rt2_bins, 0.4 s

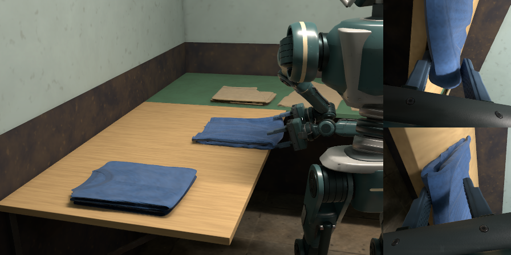R 324 260 836, 25 92 -31, 6 30 95, 46. L 531 214 834, 24 92 -30, 7 29 95, 41. Base. Camera -1407 457 1489, 94 6 -33, 5 -100 -3

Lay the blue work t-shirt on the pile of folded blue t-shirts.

0 129 130 126 128 128 128 173 129 131 126 128 129 128 177 128 128 128
